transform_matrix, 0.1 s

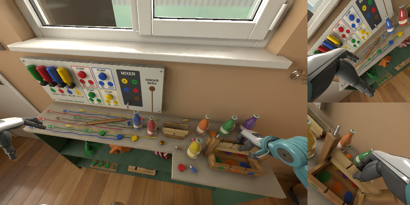R 425 -344 124, 0 -1 -100, 100 2 0, 1, tips 15 39 125, 21 56 125, 4 55 126. L 277 500 242, 0 0 -100, -100 0 0, 96, tips 15 12 123, 21 -106 124, 4 -106 125. Base. Camera 127 12 639, 72 10 -69, 14 -99 0
right matrix: -0.019 1.000 -0.004 0.425 1.000 0.019 -0.007 -0.344 -0.007 -0.004 -1.000 0.124; gripper: 0.001; thumb: 0.015 0.039 0.125; index: 0.021 0.056 0.125; middle: 0.004 0.055 0.126
left matrix: 0.000 -1.000 0.000 0.277 -1.000 0.000 -0.001 0.500 0.001 0.000 -1.000 0.242; gripper: 0.096; thumb: 0.015 0.012 0.123; index: 0.021 -0.106 0.124; middle: 0.004 -0.106 0.125
base: 0.000 0.000 0.000

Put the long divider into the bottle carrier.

right matrix: -0.019 1.000 -0.004 0.425 1.000 0.019 -0.007 -0.343 -0.007 -0.004 -1.000 0.116; gripper: 0.000; thumb: 0.015 0.044 0.124; index: 0.021 0.053 0.125; middle: 0.004 0.054 0.125
